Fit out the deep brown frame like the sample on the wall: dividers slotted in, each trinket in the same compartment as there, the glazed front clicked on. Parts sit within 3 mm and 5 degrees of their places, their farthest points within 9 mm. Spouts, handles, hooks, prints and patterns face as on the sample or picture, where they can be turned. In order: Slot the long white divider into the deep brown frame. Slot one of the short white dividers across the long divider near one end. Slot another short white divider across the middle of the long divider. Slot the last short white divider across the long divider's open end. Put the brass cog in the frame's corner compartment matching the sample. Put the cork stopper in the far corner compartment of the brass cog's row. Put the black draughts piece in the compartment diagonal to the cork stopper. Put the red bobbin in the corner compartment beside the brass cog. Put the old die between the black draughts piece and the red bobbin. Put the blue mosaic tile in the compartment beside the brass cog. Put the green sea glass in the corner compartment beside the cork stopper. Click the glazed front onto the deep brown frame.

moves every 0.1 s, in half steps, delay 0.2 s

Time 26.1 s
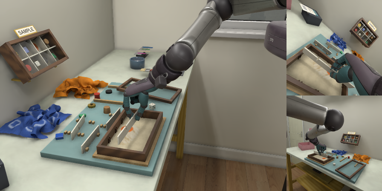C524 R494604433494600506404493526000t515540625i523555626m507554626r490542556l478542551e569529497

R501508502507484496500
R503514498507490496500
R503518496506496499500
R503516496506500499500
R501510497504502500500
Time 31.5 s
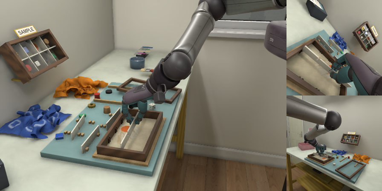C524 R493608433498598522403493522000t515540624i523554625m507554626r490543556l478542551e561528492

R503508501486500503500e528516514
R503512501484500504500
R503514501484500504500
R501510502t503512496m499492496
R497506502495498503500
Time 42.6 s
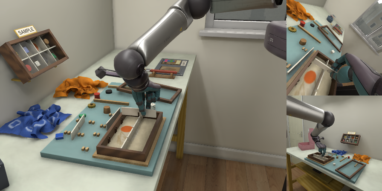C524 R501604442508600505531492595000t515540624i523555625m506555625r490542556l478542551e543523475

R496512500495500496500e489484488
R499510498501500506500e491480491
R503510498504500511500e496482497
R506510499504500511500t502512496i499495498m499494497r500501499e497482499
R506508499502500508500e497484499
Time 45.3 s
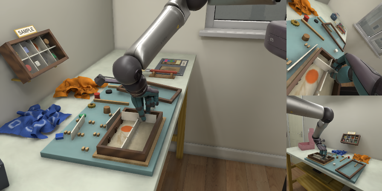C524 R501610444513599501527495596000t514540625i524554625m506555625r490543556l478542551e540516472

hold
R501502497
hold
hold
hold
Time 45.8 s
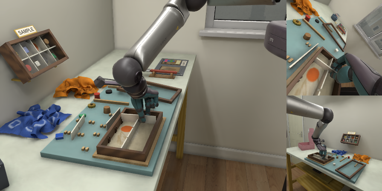C524 R500611443514599502526494597000t515540625i524555625m506555625r490543556l478542551e539517471

hold
R502512499499500498500t503517493i498493497m500491495
R503524501t504520492i497491497m500490495
R503526501
R503518501499500503500t503519492m499490494
R503508501500500504500i498491496
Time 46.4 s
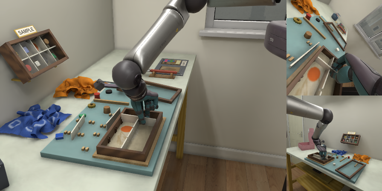C524 R500613443514599502525495597000t515541624i524555626m507555625r490543556l478542551e539518470

R503500501501500506500
hold
hold
hold
Rt502514495i499493498m499492497
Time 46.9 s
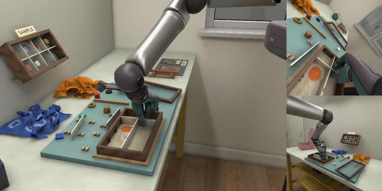C524 R500615443511599502526495597000t515541624i523555625m506555624r490543556l478542551e539519470

Rt501505498i500498499m500497499
Rt500499500i500501500m500501500
Rt500497500i500503500m500503500
Rt500496500i500505500m500505500
Rt500492500i500508500m500508500r500498504l500499504
Ri500508500m500504500r500499504l500499503
Rt500496500r500498506l501498506
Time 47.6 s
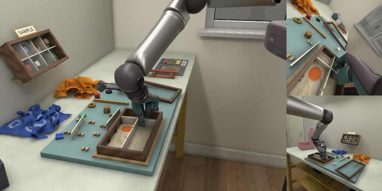C524 R500615443511599502526495597005t515538624i523558625m506558625r490543556l478542551e539519471

Ri500503500r500500504l501499504
Rr500501503l500500503
Ri501501500r500500502l500500502
Ri501500500r500500502
Ri501499500
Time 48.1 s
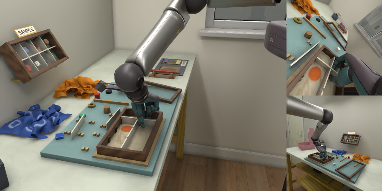C524 R500615443511599502526495597018t515531624i523565625m506562625r490542563l478540558e539519471

Rr500499501l501500501
R502496499t500499500m500501500r500499501
R506488499
R510476497i500499500
R511460499
R503446498500496500500e498454505
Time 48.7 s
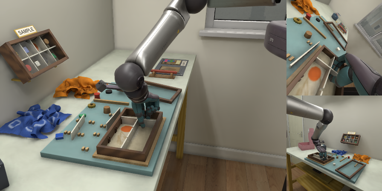C524 R501614443511599502526495597018t515531624i524565625m506563625r490541566l479539560e539518471

R484440500501478502500
R462440501499458503500
R439452502497438504500
R423464502497428504500
R416476501498424505500
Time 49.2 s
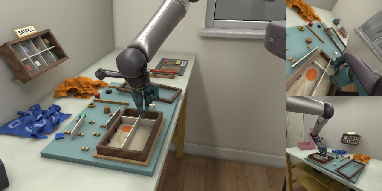C524 R499603442510599503515495599018t515530624i524564625m506563625r490540566l479539560e539508472

R414482502498422505500
R412488503496422505500
R411492504496422505500
R411496504496422505500
R411500504495422503500
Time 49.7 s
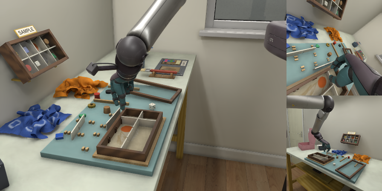C524 R480598443505600505458497591018t515530624i524564625m506563625r490540566l479539560e540499472

R412506506495420503500e514510522
R412510506495422503500e514520522
R418516505494426501500
R427522504494432501500
R442528503494444501500
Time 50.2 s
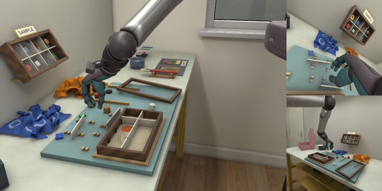C524 R459599443501600504414499551018t515530624i524564625m506563625r490540566l479539560e542498476

R460534502495458503500
R480532502497476502500
R494528501
R500516500
hold
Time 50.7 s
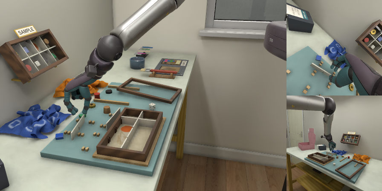C524 R447605444501600500401501513018t515530624i524564625m506563625r490540566l479539560e541504475

hold
hold
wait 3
R503508501
R503520501
R503532501
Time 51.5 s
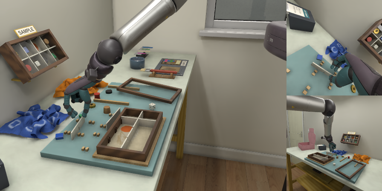C524 R447607444500600500401500513018t515530624i524564625m506563625r490540566l479539560e541506475

R500536500501498502500
R500532500
R502524499
hold
hold
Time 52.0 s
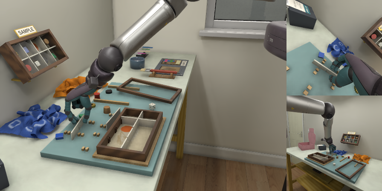C524 R447614444500600500401500512018t515530624i524564625m506563625r490540566l479539560e540510474

hold
Rt500505500i500495500m500496500
hold
Rt500505500i499495500m500496500
Rt500505500i499495500m500496500
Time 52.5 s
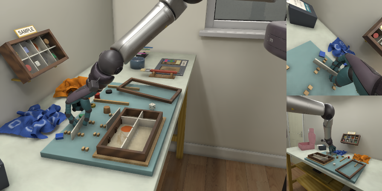C524 R447615444500600500401500512014t515533624i524561625m506561625r490540566l479539560e540511473

Rt500504500i500495500m500496500
Rt500505500i500494500m500495500
Rt500505500i500494500m500495500
Rt500501500i500498500m500499500
R502500499t501506498i499497498m500499499
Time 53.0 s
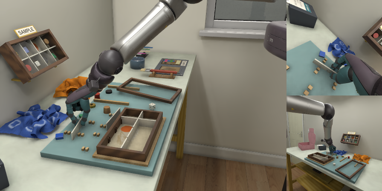C524 R447615444500600500401500512002t515538625i524554626m506555625r490540566l479539560e540511473

Rt501511496i498496498m500497498r500500498l500500498
R502498499t501513495i498494497m500495497r500500497
R502488499r500500497l501500497e506500506
R502476499m499495497r500500497
R503458501r500500497l501501498
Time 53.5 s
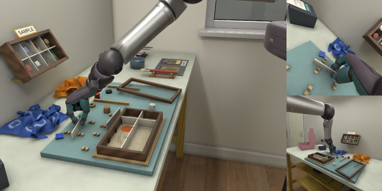C524 R447615444500600500401500512000t515540624i523554626m507555625r490540563l479539558e540511473

R506446499500504500500t502511496r500500497l500500498
R521438493500524500500
R541440487501546502500r500501497l500500498
R559448479504566503500e500458496
R573458475504576503500r500501498l500501498e493472488
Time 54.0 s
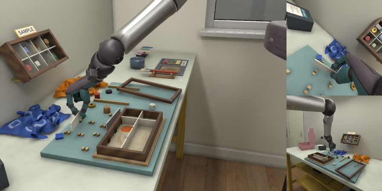C524 R449605443500600500402500520000t515540624i523554626m506555625r490540559l479539554e541505475

R582468470505582502500e485484477
R586476470504582500500r500501498l500501498
R586484470506582499500
R589488471505582497500
R588492469505584497500
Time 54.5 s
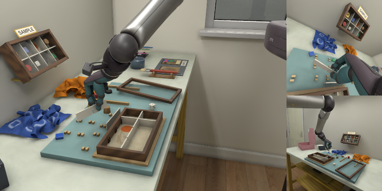C524 R465597438499600503429497570000t515540624i523554625m506555625r490542556l478541551e540499473

R589496471505584497500e478526464
R589500471504584495500e480536468
R587506472504582495500e482546471
R581512473503576494500e483538473
R571520476503568494500e483522470
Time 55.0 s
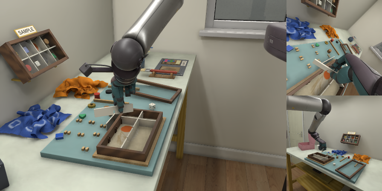C524 R484596432503600506485495599000t515540624i523554625m506555625r490542556l478541551e535502465

R552528482502554495500
R534532488501538497500e485500469
R520532495501522497500e488500475
R510526497
R504516500
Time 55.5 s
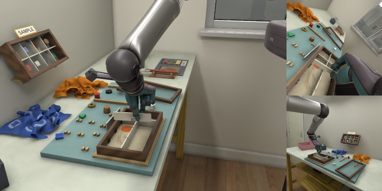C524 R497602428508600505528493596000t515540624i523554625m506555625r490542556l478541551e532507459

hold
hold
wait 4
R497508502495504496500
R495518503490506490500
R493518504491506491500
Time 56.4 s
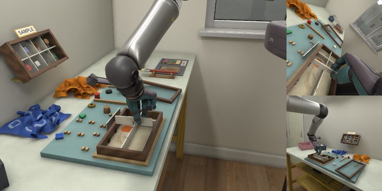C524 R497604428509599505530492595000t515540624i523554625m506555625r490542556l478541551e531507457

R495512503496504497500
R498508501501502506500
R502510499502500512500
R504510500502500512500
R504508500503500510500
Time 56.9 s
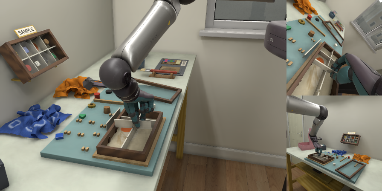C524 R496607428513599501533495594000t514540624i523554625m506555625r490542556l478541551e531510457

hold
R503502501
hold
hold
hold
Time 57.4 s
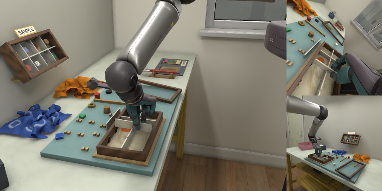C524 R497609428507600503533495594000t514540624i523554625m506555625r490542556l478541551e531510457

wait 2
R500504500496500493500
R499508503495500487500
R499508507495500487500
R501506513
R505504513
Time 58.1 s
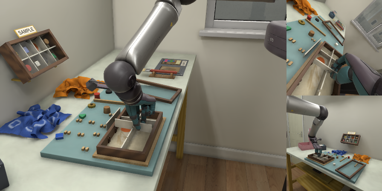C524 R496609428510599501533496594000t514540624i523553625m506555625r490542556l478541551e531511457

R509502511
R506500510
R501500511
R501500506
R503502501i500496499r499501500l500501500
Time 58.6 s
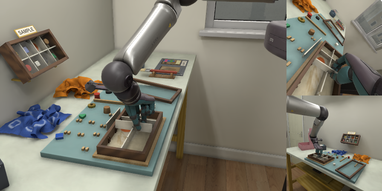C524 R497610430513599500533496594000t514539624i523553625m506555625r490542556l478541551e532511458

R502502495500498500500
R500504491
hold
hold
hold
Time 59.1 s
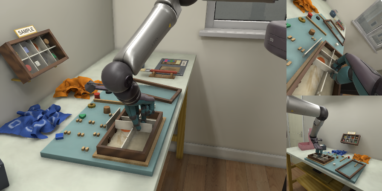C524 R497610429513599500532496595000t514540624i524553626m506555625r490543556l478542551e532512458

hold
hold
hold
Ri498494498
hold
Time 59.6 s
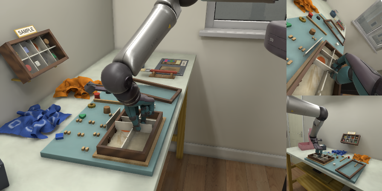C524 R497611429513599500532496595000t514540624i524553626m506555625r490543556l478542551e531512457

hold
R502514499498500497500t504516494i498492496m500492496
R502526499499500494500t504519493i497490496m499491496
R502528499
R502520499500500500500
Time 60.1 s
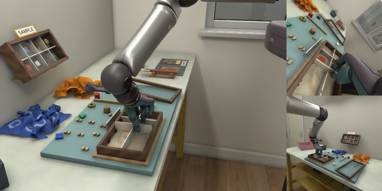C524 R497612429515599499532496595000t514540624i524553625m507554624r490543556l478542551e531512457

R503510501500500504500t505518493i498490496
R504500500501500506500
hold
hold
hold
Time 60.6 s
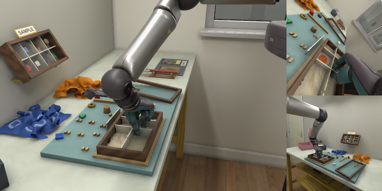C524 R497614429514599500532496595000t514540624i523553626m505555625r490543556l478542551e531514456

Rt503514495i498492497m500493497
Rt501505499i499497499m500498499
Rt500499500i500501500m500501500
Rt500497500i500503500m500503500
Rt500496500i500505500m500505500
Rt501493499i500510499m500508500r500498504l501498502
Rt501494500i500507500m500504501r500499504l500499503
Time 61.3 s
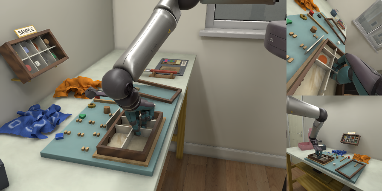C524 R497614429513599500532496595003t514538624i523555626m505556625r490543556l478542551e531514456

Ri500503500m501502500r500498507l500499504
Rm501500500
Rr500500503l501498504
Rr500500502
Rr500500502l501499503
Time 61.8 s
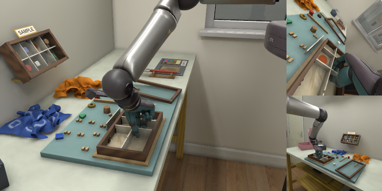C524 R497615429513599500532496595017t515531624i523563625m506562625r490540563l478540555e531514456

Rt500501500r500500502
hold
R503498501
R506488499t501505498i500497499m500498499r500500499
R510476497t500501500i501500500m500501500r500499500
R510458497t500506499i500497499m500498499r500500499
R504446500498496501500t501511497i499495498m500495498r500500497l500501498
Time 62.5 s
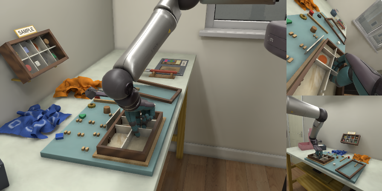C524 R497614429513599500532496595014t515533624i523562625m506562625r490540566l479539559e531514456

R493442513495476503500t502517494i499492497m499491497l501500497
R482448526491454505500t500495501i500504501m500503501r500500502l500500501e521444541
R471460542488434507500t499489504i501505503m500504503r500500502l500500502e531442556
R464472550486424508500i501504502r500500502l500500502e536450560
R460480556485418506500r500500501e543454565
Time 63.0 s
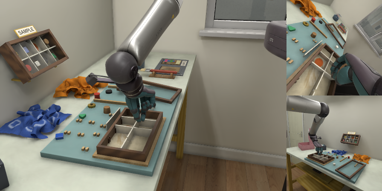C524 R496604430512599499520499598000t516544621i523557623m506556623r490540564l479539557e533505461

R460488556483418503500t500498500
R459494557482418501500
R457496558481418499500
R457500558483418498500
R456506557482418496500e555500558
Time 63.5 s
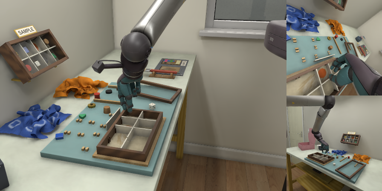C524 R487600442512599493460511591013t515533624i524561625m506561626r490540566l479539559e543495476

R457510554484420495500e545516548
R459516550484426493500e536532540
R469522538489438492500
R478528526493450495500
R487528514496470497500
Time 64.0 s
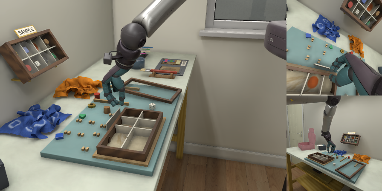C524 R478601454522597490416524549013t515533624i524561625m506561626r490540566l479539559e553495487

R497526506497486499500
R501518502
hold
hold
hold
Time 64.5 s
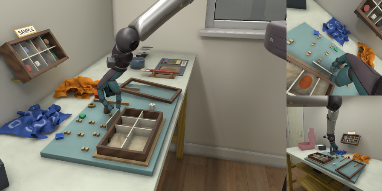C524 R475607457527596492408528528013t515533624i524561625m506561626r490540566l479539559e554501489

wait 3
R502514499
R502528499
R502536499
R502530499
R502518499501500502500
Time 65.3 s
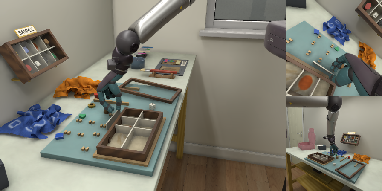C524 R475610457527596492408528528013t515533624i524561625m506561626r490540566l479539559e554503489

hold
hold
hold
Rt500505500i500495500m500494500
hold
